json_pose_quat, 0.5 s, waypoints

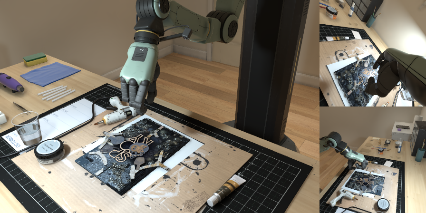R 744 44 113, 4 -4 -100, 91 41 2, 17, tips 22 31 129, 23 82 131, 8 52 89, -13 48 80. Camera 1190 528 506, -62 -60 -51, -67 74 -6
{"arm": {"position": [0.744, 0.044, 0.113], "rotation": [0.027, 0.544, 0.839, -0.005], "gripper": 0.017, "thumb": [0.022, 0.031, 0.129], "index": [0.023, 0.082, 0.131], "middle": [0.008, 0.052, 0.089], "ring": [-0.013, 0.048, 0.080]}}

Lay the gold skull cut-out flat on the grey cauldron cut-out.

{"arm": {"position": [0.724, 0.042, 0.124], "rotation": [0.021, 0.543, 0.839, -0.009], "gripper": 0.018, "thumb": [0.022, 0.030, 0.129], "index": [0.023, 0.081, 0.131], "middle": [0.008, 0.053, 0.089], "ring": [-0.013, 0.048, 0.079]}}
